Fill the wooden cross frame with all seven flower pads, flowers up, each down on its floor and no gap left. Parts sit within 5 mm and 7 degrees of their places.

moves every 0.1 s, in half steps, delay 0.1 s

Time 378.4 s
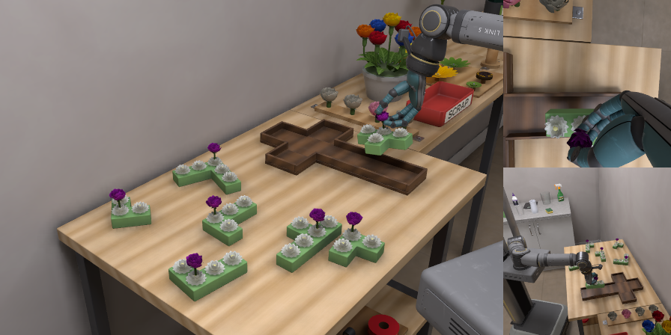C530 R570629530420559491559581505015t512526604i518554605m503554605e632580463

R503520513
Rt501504499m500499500
hold
hold
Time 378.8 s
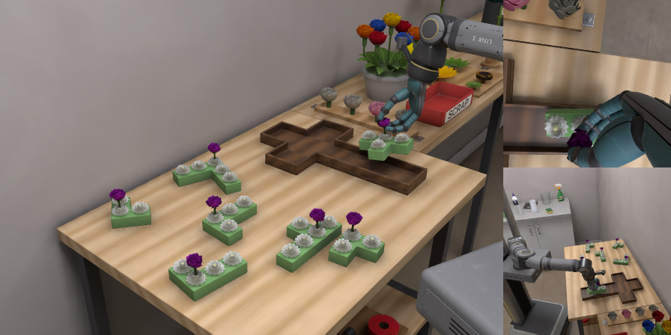C530 R571633532420559489559581507015t512526604i518554605m503554605e630581464

R500498500i500497499
hold
hold
hold
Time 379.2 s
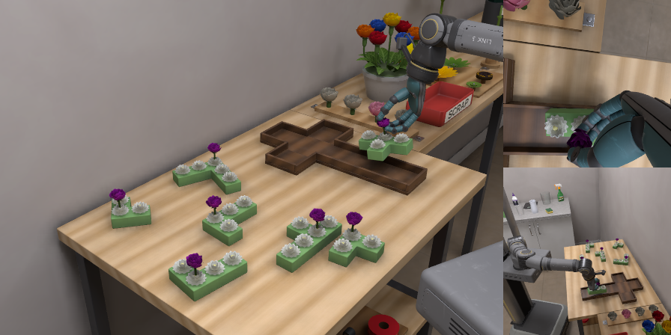C530 R571633533420559489559581508016t513526605i518554605m503554605e630581464

hold
R499498498
hold
hold
hold
